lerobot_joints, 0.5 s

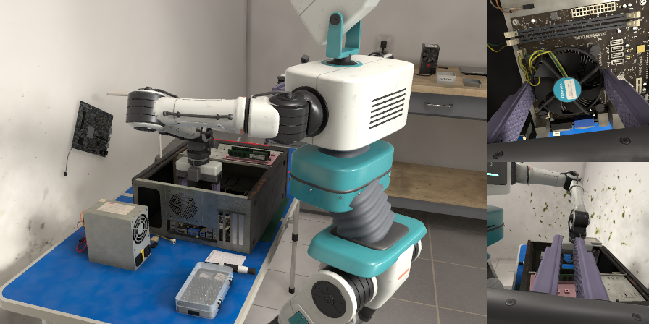R joints 89 61 -105 72 4 93 -105, 446 -224 353, -23 97 0, 97 23 0, 16. L joints 93 39 -118 109 -97 64 4, 408 178 53, 0 0 -100, -92 -40 0, 91. Torso joints 316. Base. Camera -555 1032 739, 63 -68 -38, -73 -68 1
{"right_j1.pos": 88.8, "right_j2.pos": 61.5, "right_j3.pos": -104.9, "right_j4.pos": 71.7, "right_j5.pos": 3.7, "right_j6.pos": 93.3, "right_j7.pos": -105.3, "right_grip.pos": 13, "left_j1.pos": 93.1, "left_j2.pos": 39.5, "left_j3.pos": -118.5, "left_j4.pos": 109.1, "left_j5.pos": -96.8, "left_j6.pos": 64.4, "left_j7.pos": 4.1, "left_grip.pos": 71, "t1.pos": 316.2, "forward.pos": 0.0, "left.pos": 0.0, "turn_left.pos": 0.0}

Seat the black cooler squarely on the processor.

{"right_j1.pos": 88.7, "right_j2.pos": 61.5, "right_j3.pos": -104.9, "right_j4.pos": 71.6, "right_j5.pos": 3.7, "right_j6.pos": 93.3, "right_j7.pos": -105.3, "right_grip.pos": 13, "left_j1.pos": 92.4, "left_j2.pos": 39.6, "left_j3.pos": -118.5, "left_j4.pos": 108.7, "left_j5.pos": -97.5, "left_j6.pos": 63.6, "left_j7.pos": 4.3, "left_grip.pos": 54, "t1.pos": 316.2, "forward.pos": -0.1, "left.pos": 0.0, "turn_left.pos": 0.0}
